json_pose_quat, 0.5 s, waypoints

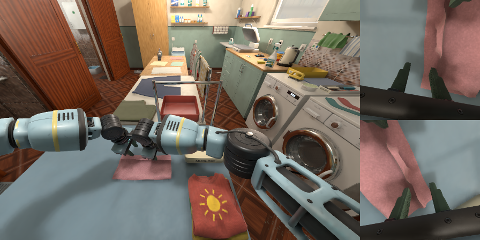R 538 115 853, 25 -3 -97, 95 -20 25, 38. L 562 234 853, 25 -7 -97, -94 21 -26, 38. Base. Head 0 39. Camera 188 0 1348, 78 0 -63, 0 -100 0
{"right": {"position": [0.538, 0.115, 0.853], "rotation": [0.091, 0.769, 0.627, 0.088], "gripper": 0.038}, "left": {"position": [0.562, 0.234, 0.853], "rotation": [0.075, -0.620, 0.774, -0.108], "gripper": 0.038}, "base": [0.000, 0.000, 0.000], "head": [-0.001, 0.682]}

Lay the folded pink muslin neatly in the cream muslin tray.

{"right": {"position": [0.504, 0.125, 0.863], "rotation": [0.069, 0.868, 0.486, 0.069], "gripper": 0.043}, "left": {"position": [0.574, 0.226, 0.863], "rotation": [0.024, -0.477, 0.873, -0.097], "gripper": 0.043}, "head": [-0.001, 0.684]}
